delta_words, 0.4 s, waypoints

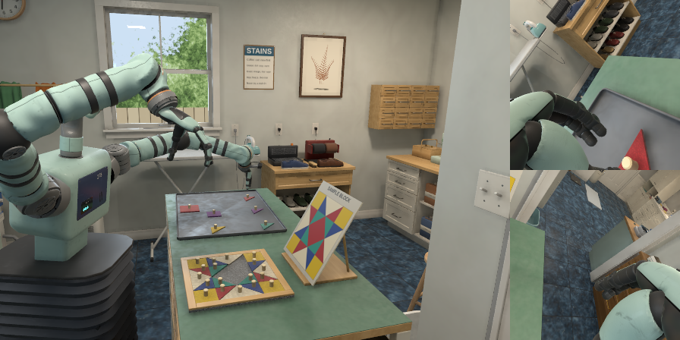R -142 160 777, 0 100 0, 91 0 -41, 81, tips 13 -10 103, 18 89 104, 3 90 105. L -28 483 1709, 1 100 0, -7 0 -100, 32, tips 13 -17 104, 20 -62 105, 5 -62 105. Base. Camera 1447, 0 23 97, 100 -1 0

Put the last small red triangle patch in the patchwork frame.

R right 0t500500500 L left 1 down 41 away 1 tipaway 0 close 13t500493500i500507500m500507500 B500500500
